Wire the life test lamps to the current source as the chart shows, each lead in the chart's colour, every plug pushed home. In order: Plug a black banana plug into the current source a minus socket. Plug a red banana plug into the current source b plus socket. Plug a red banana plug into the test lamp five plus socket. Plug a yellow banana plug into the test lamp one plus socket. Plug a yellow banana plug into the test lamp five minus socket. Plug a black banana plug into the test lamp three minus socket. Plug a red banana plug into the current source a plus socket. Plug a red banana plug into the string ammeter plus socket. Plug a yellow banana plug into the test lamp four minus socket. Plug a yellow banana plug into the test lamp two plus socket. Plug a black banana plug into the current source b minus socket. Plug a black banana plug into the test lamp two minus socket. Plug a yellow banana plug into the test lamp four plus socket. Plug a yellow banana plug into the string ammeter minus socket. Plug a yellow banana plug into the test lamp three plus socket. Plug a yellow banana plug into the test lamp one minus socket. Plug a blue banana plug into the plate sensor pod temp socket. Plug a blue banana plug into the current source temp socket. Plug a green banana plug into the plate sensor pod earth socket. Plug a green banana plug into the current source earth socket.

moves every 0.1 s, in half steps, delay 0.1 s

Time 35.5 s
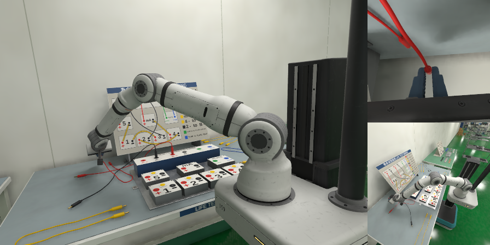C511 R384583522466557575409500458011e473502440

R539386475475522491500
R556402461464530488500
R568428448458534489500
R577450439454536489500
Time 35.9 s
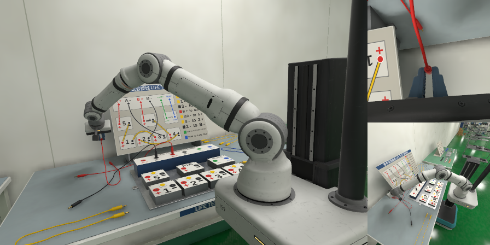C511 R393561517481572567404499473011e479487436

R583470436453538491500
R585478432453538495500
R587484432453538497500
R588488429454538499500
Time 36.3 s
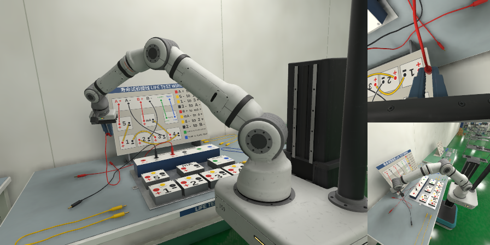C511 R412555502500591541400499502011e489473433

R588494427454538503500
R586498428455538507500
R586498428453538510500
R584500430453538512500
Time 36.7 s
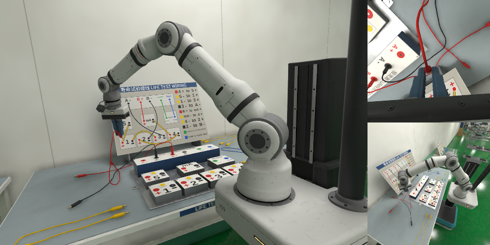C511 R427554489502599514403499524011e497465432

R580504430455538515500
R576506431458540517500
R575508433460540521500
R571512437460538523500
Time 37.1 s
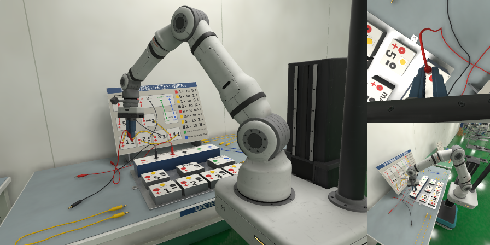C511 R442554476490598485413499549011e510456431

R566518442463538526500
R556528447465536528500
R544556459471532526500
R531582470476526521500
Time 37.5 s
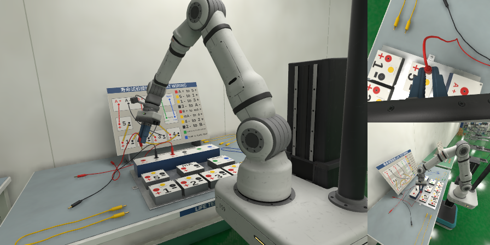C511 R455559464466588467429499570011e523450429

R516596484485516514500
R505592495
R500576500
R500558500
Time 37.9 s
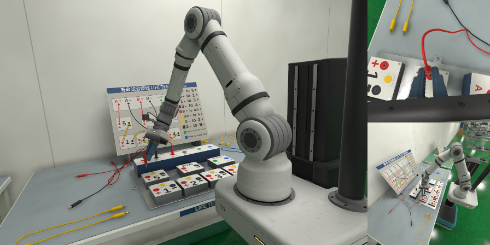C511 R458577461456582463435500576011e520454437

R500532500
hold
R500500500
hold
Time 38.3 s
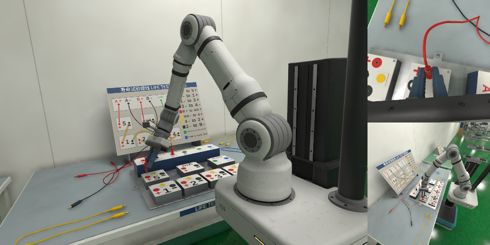C511 R458583462456582463435500576011e517458442

hold
hold
hold
hold
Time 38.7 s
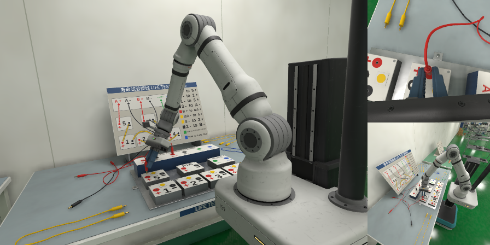C511 R458583461456582463435500576011e517458442

hold
hold
R500502500
R500510500
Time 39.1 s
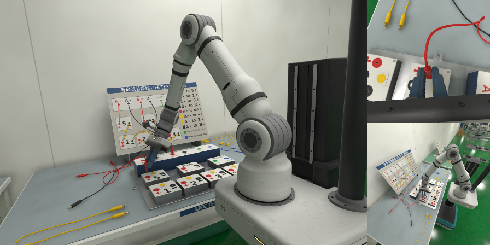C511 R458583461456582463435500576011e517458442

R500516502
R500518502
R500516500
R500514500
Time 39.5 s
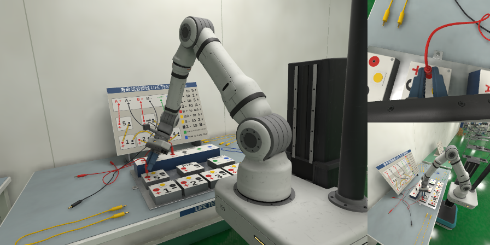C511 R458587462456582463435500576011e515460444

R500512500
R500508500
hold
hold
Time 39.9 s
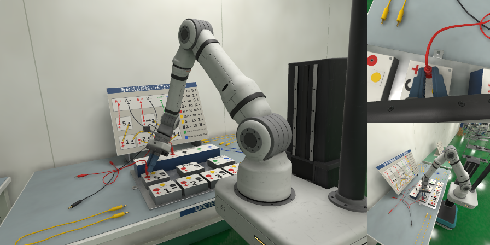C511 R458588462456582463435500576011e515461444

hold
hold
R500512500
R500520498
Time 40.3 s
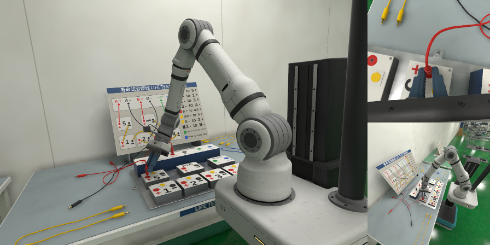C511 R458588462456582463435500576011e515461445

R498526498
R498526498
hold
hold
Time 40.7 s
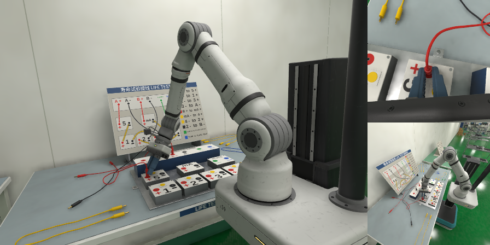C511 R458591462455581462435500576011e514463446

R500508498
R500500500
hold
R500498500502500498500
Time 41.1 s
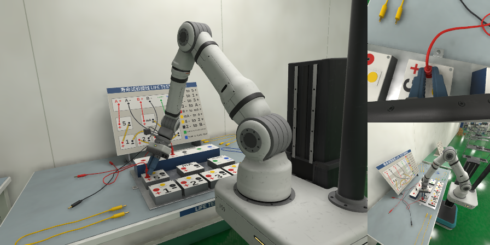C511 R458591462456582463435500576011e514463446

hold
hold
hold
hold
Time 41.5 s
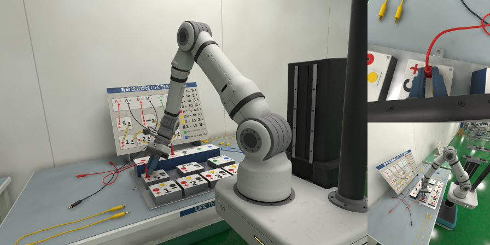C511 R458590462456582463435500576011e514462445

R500500500500500500512
hold
hold
hold
hold
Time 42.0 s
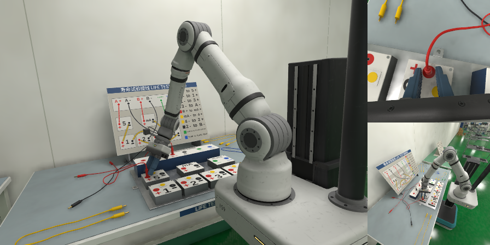C511 R458590462456582463435500576023e514462446

hold
R506486503
R516462512
R525434521
R531414527
R531406521505500493500
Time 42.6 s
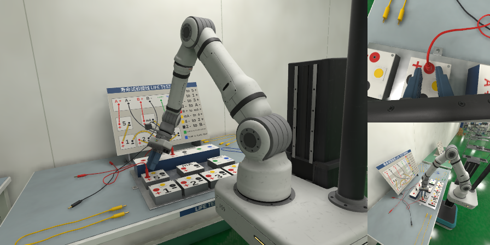C511 R461581465456582463436500576023e521456441

R525410507514500482500
R510432483525502469500
R493460457531504458500
R477482438535504454500
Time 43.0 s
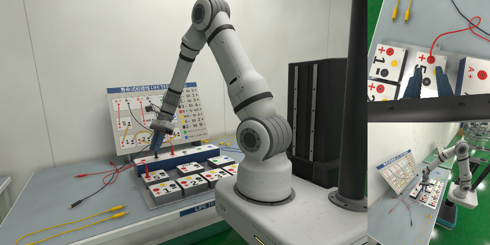C511 R466566466465589472436500577023e527448429

R468490429537504453500
R465494424537504453500
R464496420535504454500
R462500418535506454500
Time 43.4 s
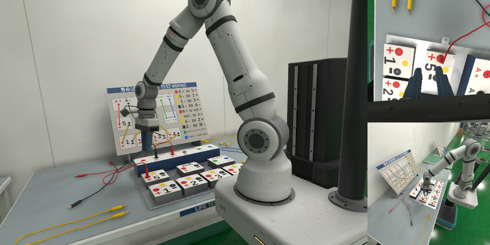C511 R460563451495600496438500579023e523445414

R460500418535506454500
R458502416535506452500
R458504416535506452500
R460510416535504452500
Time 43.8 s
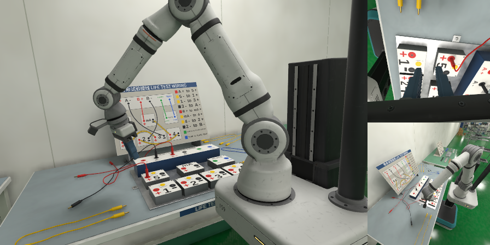C511 R451563432532592523442500581023e502453403

R462514418533504452500
R465526422533506452500
R465546428531506452500
R473570443525504459500
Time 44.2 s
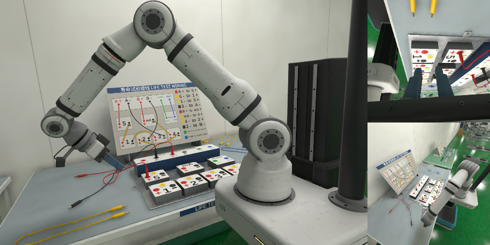C511 R444566417557572539444499583023e484466394

R484590464519504470500
R494594485510502483500
R500586496503502492500
R502560500
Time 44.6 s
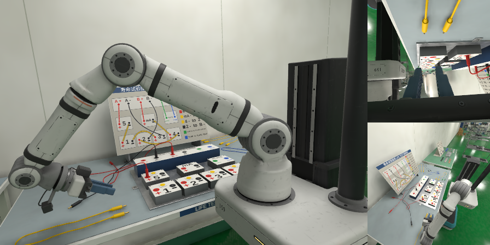C511 R440584408572551547445499584023e465492387

R502530502
hold
hold
hold
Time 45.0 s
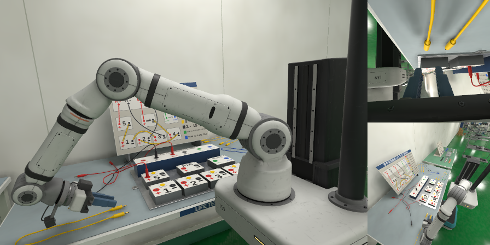C511 R440590408572551547446500584023e464495387

R502510502493502511500
R504520504486504522500
R507522505481506528500
R506520503481506530500
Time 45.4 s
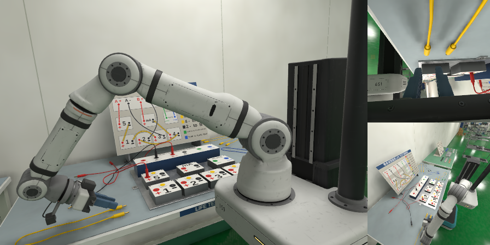C511 R441593409567562541448500585023e467490389

R506520501481506530500
R504520504483504530500
R504524504485504528500
R502528504487504524500
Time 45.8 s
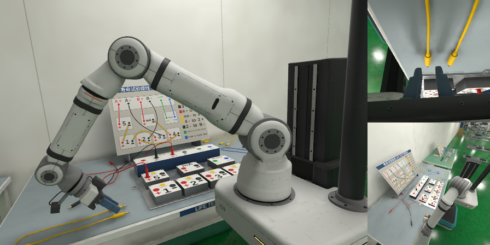C511 R441597410555577532450500587023e471483392

R502532502
R500530500496502504500
R500520498
R500506500
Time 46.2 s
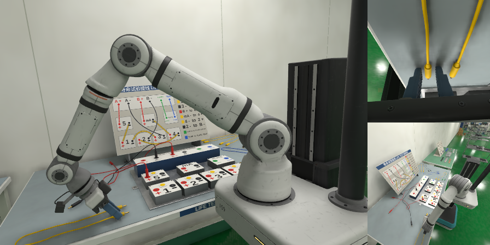C511 R442603410549583527452500588023e472481394

R500504500500500502477
hold
hold
hold
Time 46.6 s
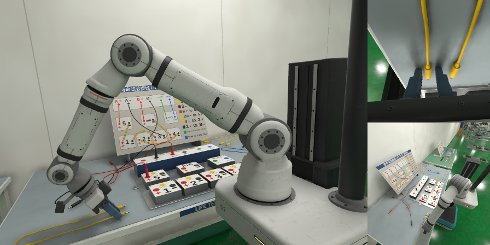C511 R442603410548583527452499588018e472481394

hold
hold
hold
hold
R506496501496496502500
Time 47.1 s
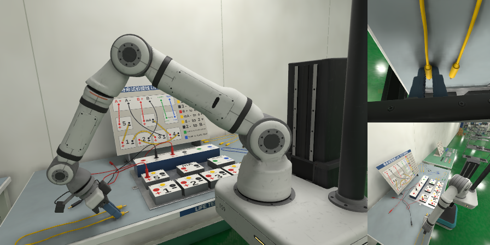C511 R442603410548583527452499588011e472481394

R513488505495492505500
R515492506495488507500
R511502507497490508512
R506508503
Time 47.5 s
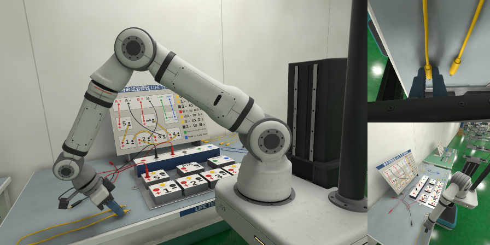C511 R444602411543586527446500584011e475477395

R502504502498498502500
hold
hold
hold
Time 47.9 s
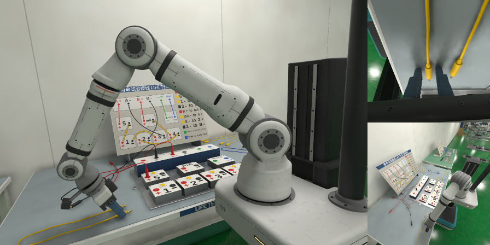C511 R444603411542587527446500584023e475476395

R500498500502500498500
R500498502509500487500
R500498502517500474500
R500498500522500465500
R502498500524500465500
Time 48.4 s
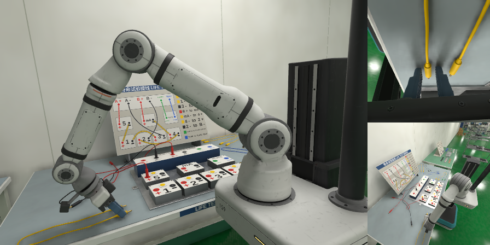C511 R444602411551579533446500584023e470484392

R502498502522500465500
R502498502520500467500
R502498502514500478500
hold
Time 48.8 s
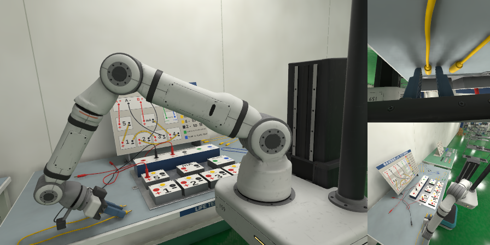C511 R444602411568559544446500584023e464495389

R502498500502500498500
R500500500500500500477
hold
hold
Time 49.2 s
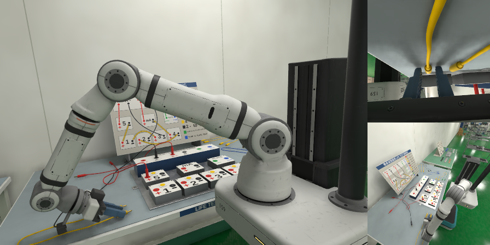C511 R445602411569557544446500584023e463496389

hold
hold
hold
hold
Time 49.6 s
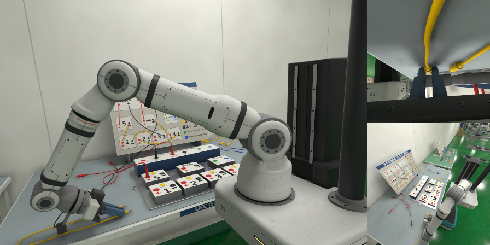C511 R445602412569558544446500584011e464496389

hold
R500472500
R500444500
R500414500
R501402506
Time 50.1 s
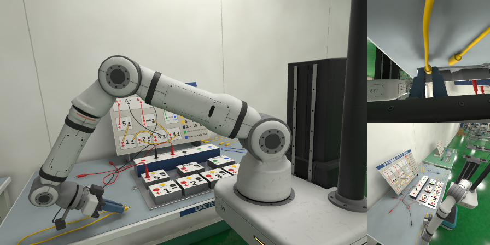C511 R445595412568558544446500584011e467489389

R496398531498500502500
R491406561495498507500
R484420586486498520500
R479436593478496533500
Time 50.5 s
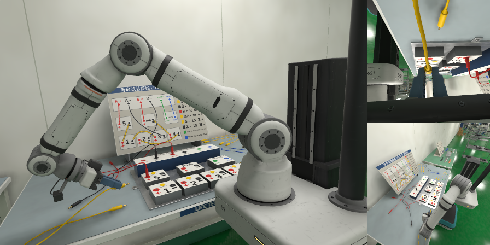C511 R443575420566562543445500584011e476475396

R478450587473496541500
R479462577471496546500
R485470562469496548500
R490474554467494548500
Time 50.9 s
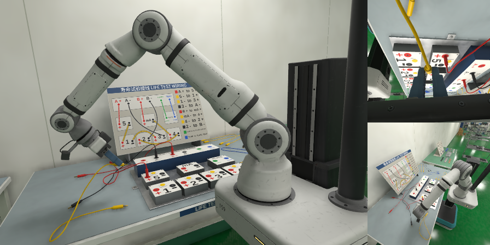C511 R439565437544585530443500582011e491461407

R499476542467494548500
R506478534467496546500
R517480522465496546500
R526480513465496546500
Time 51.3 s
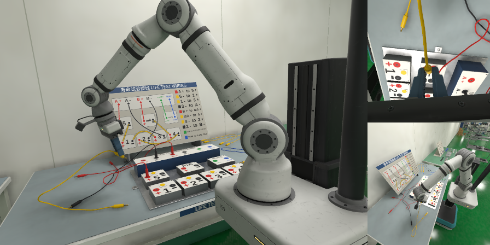C511 R439561445513599509440500580011e507451413

R538482500465496546500
R551482488465496544500
R568486476465494544500
R581490466465494544500
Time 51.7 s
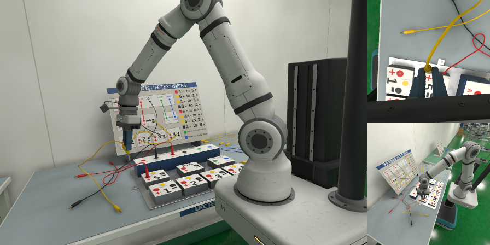C511 R448557445481597485438500578011e525444414

R591500453467496542500
R593516449470496536500
R576550457480496522500
R551582472489498511500
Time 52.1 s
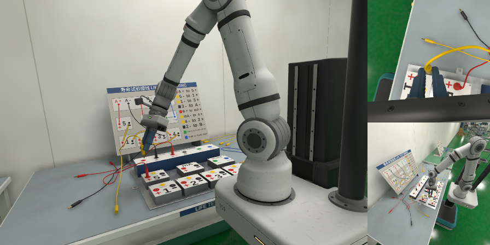C511 R464558437459585466436500577011e535441412

R524598485
R509592495
R502576500
R500558500
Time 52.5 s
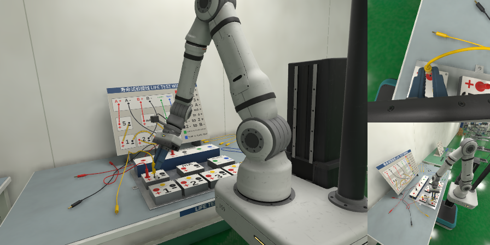C511 R471575433455581461435500576011e527446423

R500532500
hold
hold
hold
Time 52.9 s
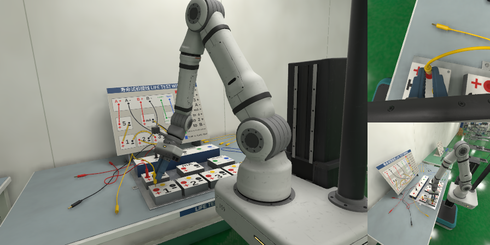C511 R471583433455581461435500576011e522450429

hold
R498508500
R498516500
R498518500
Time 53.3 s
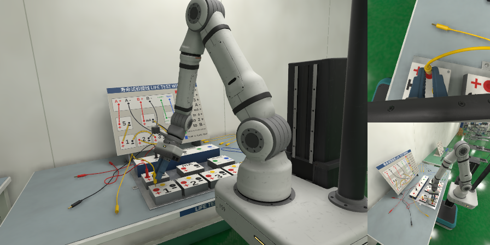C511 R471584433455581462435500576011e522450429

R500516500
R502514500
R500514500
R500514500502500498500
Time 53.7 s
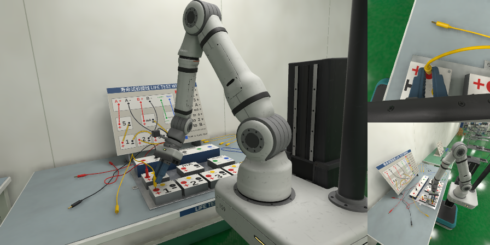C511 R471586433454580461435500576011e519452432

R500514500
hold
hold
R500506500
R500498500
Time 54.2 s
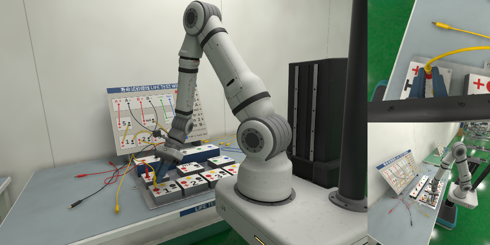C511 R471586433454580461435500576011e519452433

R502494500
R504494502
R504502502
R500510502
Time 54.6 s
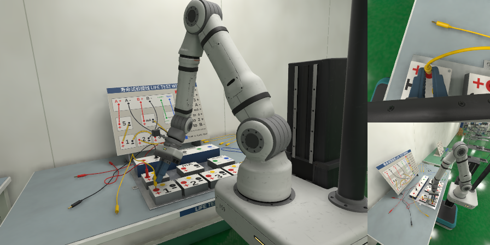C511 R471586433455581462435500576011e520451431

R500514500
R500512500
hold
R500506500
